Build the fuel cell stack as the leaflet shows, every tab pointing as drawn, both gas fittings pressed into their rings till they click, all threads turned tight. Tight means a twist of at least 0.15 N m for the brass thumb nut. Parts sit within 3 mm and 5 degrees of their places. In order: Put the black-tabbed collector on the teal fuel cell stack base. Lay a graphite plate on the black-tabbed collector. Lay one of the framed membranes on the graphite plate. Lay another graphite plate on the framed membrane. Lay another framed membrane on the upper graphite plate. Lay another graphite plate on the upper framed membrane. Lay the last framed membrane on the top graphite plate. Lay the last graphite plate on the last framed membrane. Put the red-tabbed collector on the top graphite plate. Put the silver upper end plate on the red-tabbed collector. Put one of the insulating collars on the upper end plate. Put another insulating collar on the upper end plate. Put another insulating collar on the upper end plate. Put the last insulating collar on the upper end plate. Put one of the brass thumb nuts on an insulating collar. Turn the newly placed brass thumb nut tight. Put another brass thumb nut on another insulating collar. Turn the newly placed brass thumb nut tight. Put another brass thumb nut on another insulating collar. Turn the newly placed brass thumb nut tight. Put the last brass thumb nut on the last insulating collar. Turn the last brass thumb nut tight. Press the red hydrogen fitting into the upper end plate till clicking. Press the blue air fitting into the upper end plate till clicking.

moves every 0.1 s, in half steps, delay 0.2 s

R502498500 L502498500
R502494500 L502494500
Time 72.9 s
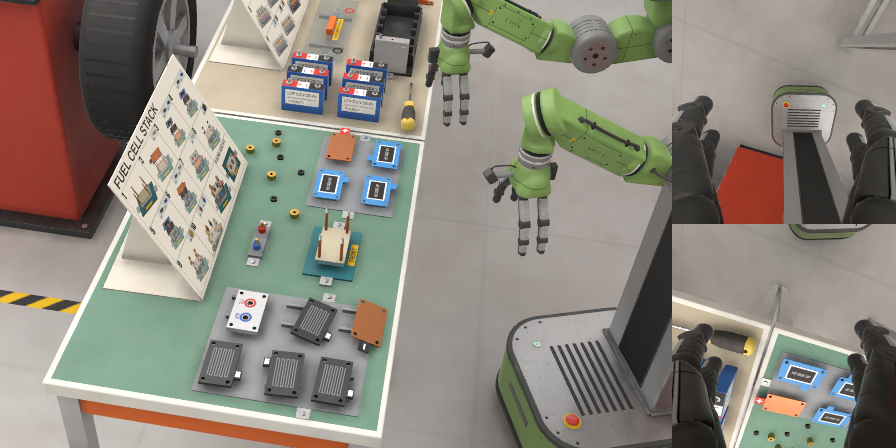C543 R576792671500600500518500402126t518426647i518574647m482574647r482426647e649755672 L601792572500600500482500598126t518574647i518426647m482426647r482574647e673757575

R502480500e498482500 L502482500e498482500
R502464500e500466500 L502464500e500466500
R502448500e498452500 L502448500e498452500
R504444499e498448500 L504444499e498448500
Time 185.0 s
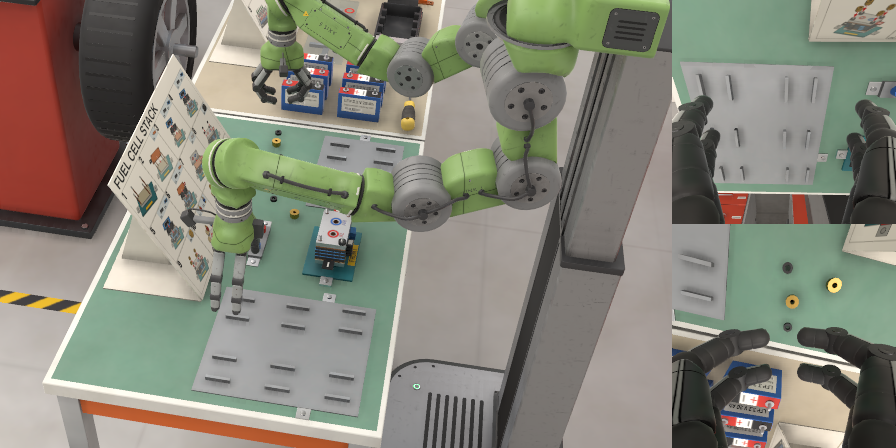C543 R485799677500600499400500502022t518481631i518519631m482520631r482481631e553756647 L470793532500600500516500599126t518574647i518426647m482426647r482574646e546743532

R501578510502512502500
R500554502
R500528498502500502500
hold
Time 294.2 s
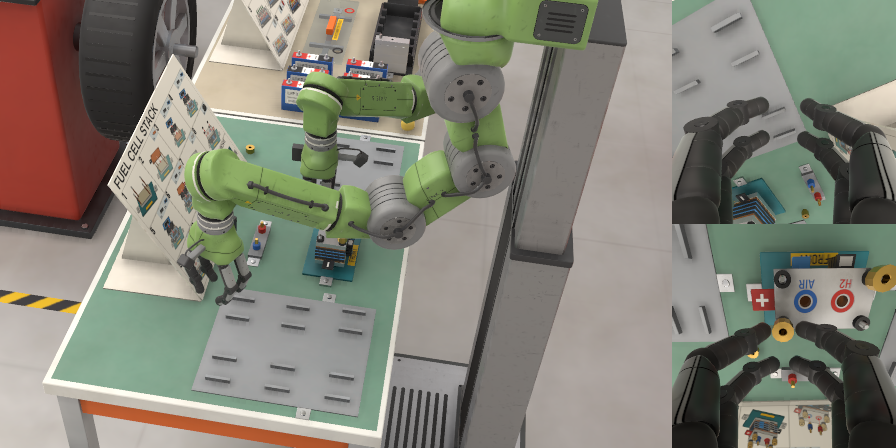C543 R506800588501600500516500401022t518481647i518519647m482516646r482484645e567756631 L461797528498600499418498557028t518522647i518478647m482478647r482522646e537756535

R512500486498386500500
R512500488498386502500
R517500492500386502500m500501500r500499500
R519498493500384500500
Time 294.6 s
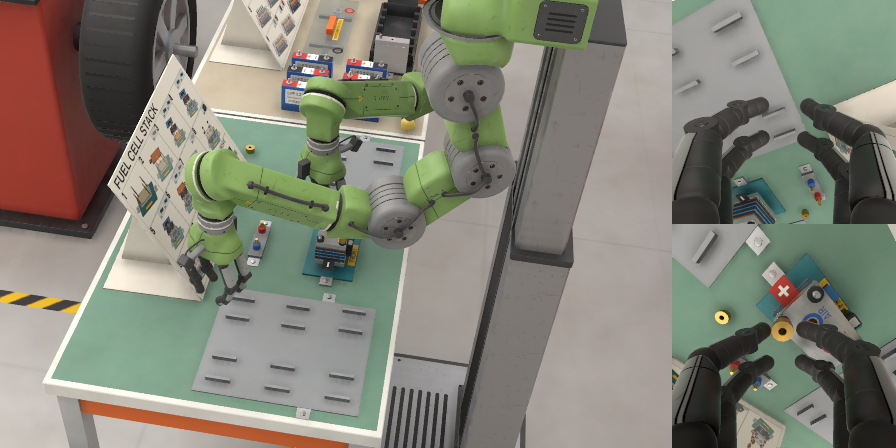C543 R507800586500600500576500435023t518481647i518520647m482519647r482482647e568753631 L461797528498600499418498557028t518522647i518478647m482478647r482522646e537756535

R520498497500384500500
R520498499500384500500
R518500501500396500500t500506500i500495500m500495500r500505500
R515500504498420500500
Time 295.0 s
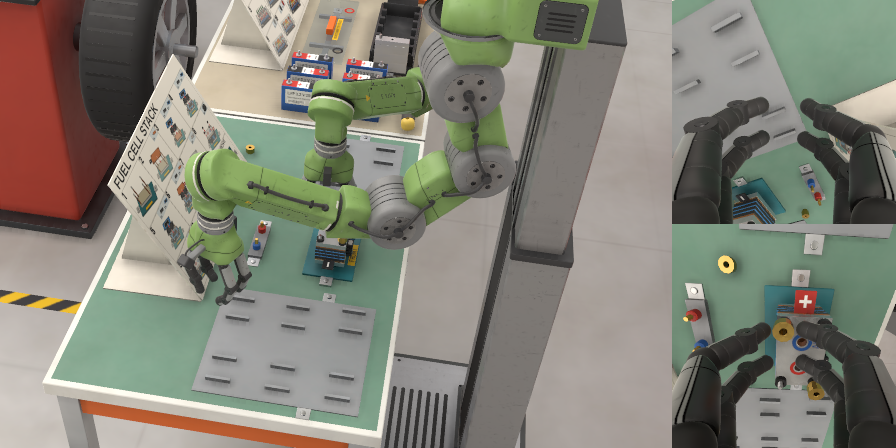C543 R511800584500600501598500521022t518481647i518519647m482519647r482481647e570750632 L461797528498600499418498557028t518522647i518478647m482478647r482522646e537756535

R509500505498448500500i500494500m500495500r500505500
R506498503500476500500t500505498i500495498m500495498r500504498
R504500501t500510495i500486494m500488495r500511495
Rt500513494i500483492m500486493r500514493
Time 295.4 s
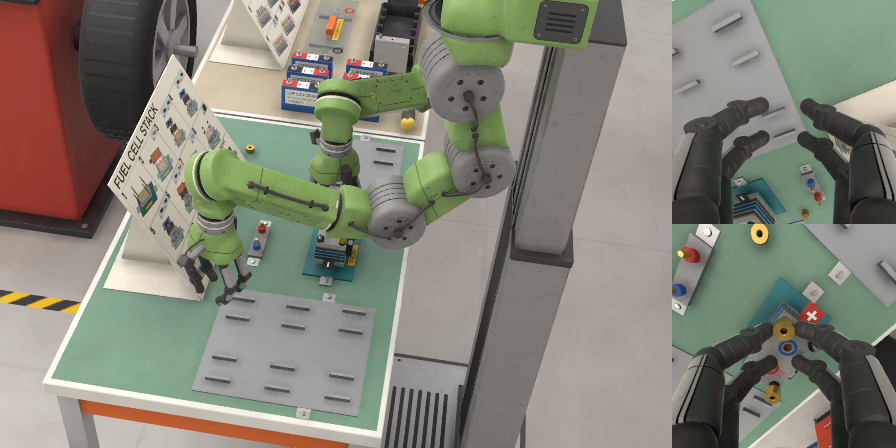C543 R512800585500600500586500551016t518484648i518517647m482514646r482486646e572748634 L461797528498600499418498557028t518522647i518478647m482478647r482522646e537756535

Rt500512495i500485494m500491496r500510496
R500498500500512500500t500514495i500483493m500492497r500508497
R496498501500534500500i500482493m500492497r500508497
R492500499500564500500
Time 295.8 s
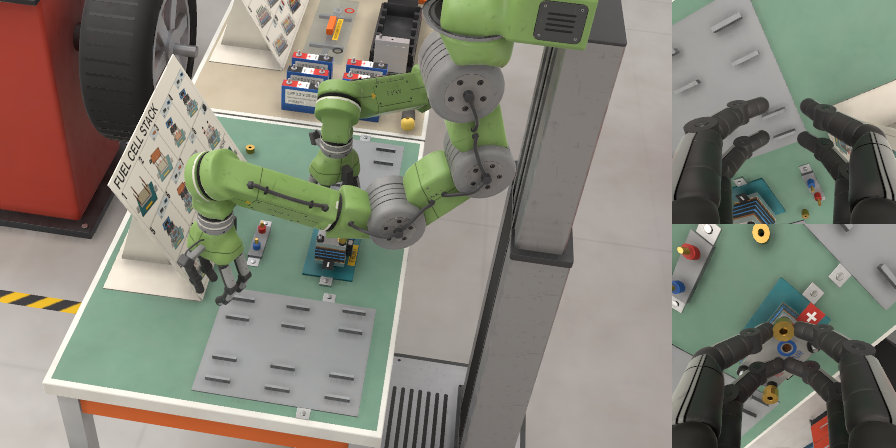C543 R512800585500600500587500548014t518485647i518515646m482506643r482494643e571748634 L461797528498600499418498557028t518522647i518478647m482478647r482522646e537756535

R488500500500592500500t500513495i500483493m500493497r500507497
R486500502500608500500t500512495i500485494m500495498r500505498
R484500504500614500500t501511496i500486495m500496499r500504499
R485500508500616500500t501510496i500487495m500497499r500503499
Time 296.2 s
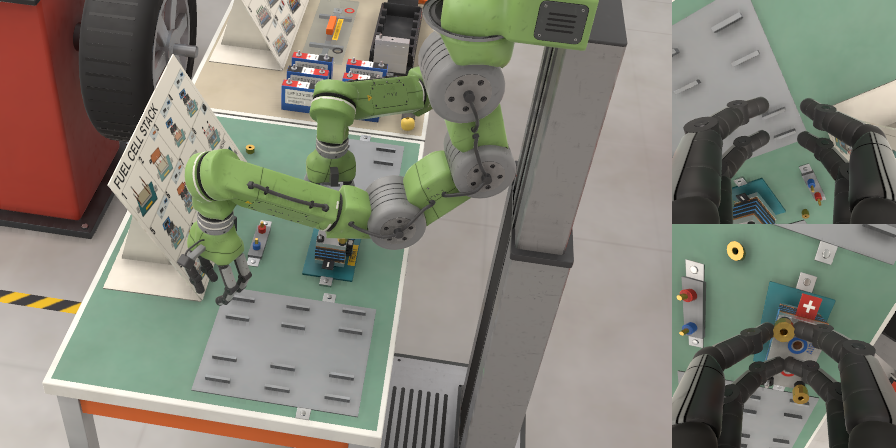C543 R510800585500600500600500493014t518485647i518516646m482506643r482494643e569751632 L461797527497600499418498556028t518522647i518478647m482478647r482522646e537756535

R487500510500616500500t501509497i500488496m500498499r500502499
R490500514500616500500i500489496m500499499r500501499
R492500515502614500500t500508497i500490496
R496500517502616500500m500499500
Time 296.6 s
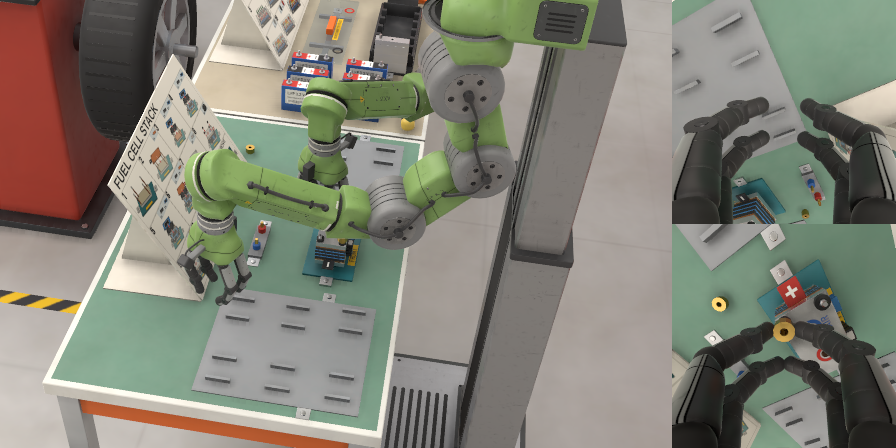C543 R507800586500600500563500422015t518485647i518516647m482507644r482493644e567755631 L461797528497600499418498557028t518522647i518478647m482478647r482522646e537756535

R499500518500616500500r500501500
R502500518500616500500i500489496m500498499r500502500
R506500517500614500500t500509497i500488496
R508500517502614500500r500502499
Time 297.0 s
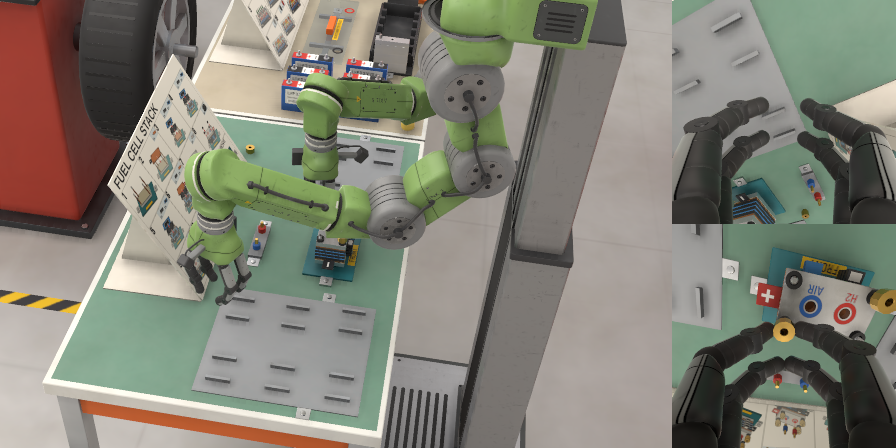C543 R506800590500600500486500401015t518485647i518516646m482507644r482493644e567759631 L461797528498600499418498557028t518522647i518478647m482478647r482522646e537756535

R512500514502614500500i500489496
R514500512500616500500t501508497m500499499 Le502490500
R517500510500616500500i500490497m500499500r500501500
R517500508500604500500
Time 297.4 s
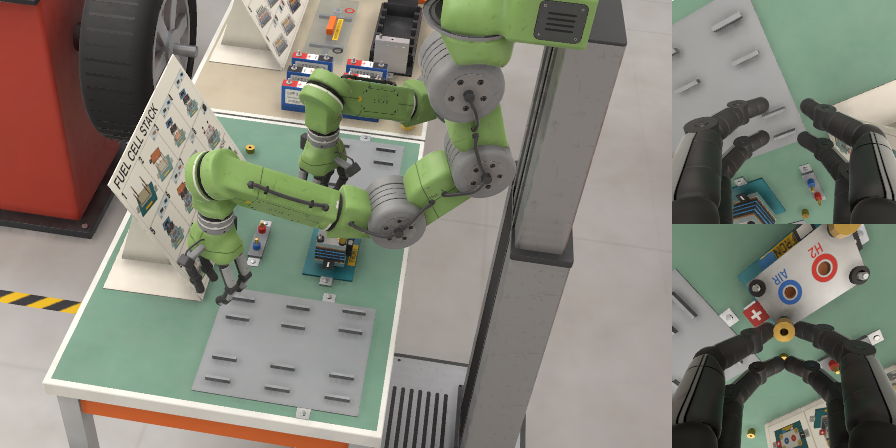C543 R508800593500600500419500442015t518485647i518516646m482507644r482493644e569762632 L461797528497600499418498557028t518522647i518478647m482478647r482522646e537755535

R513500504502580500500t500508497
R506500501t500504498i500494498m500499499
R500500500500490500500t499500500i500499500m500500499r500500499
R494500499500444500500t500499500i500501500m500501500r500499500
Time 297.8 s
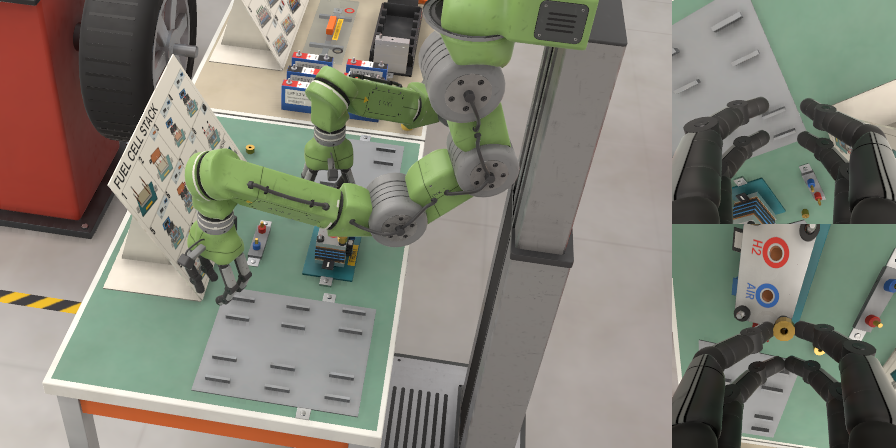C543 R510800594501600500400501494015t518485647i518516647m482507644r482493644e570765633 L461797528497600499418498557028t518522647i518478647m482478647r482522646e537755535

R487500496500410500500t500499500i500502500m500502500r500498500
R487500492500392500500t500498500i500502500m500503500r500497500
R488498489498386500500t500498500i500503500m500503500r500497500
R492498487498384500500t500497499m500504500r500496500
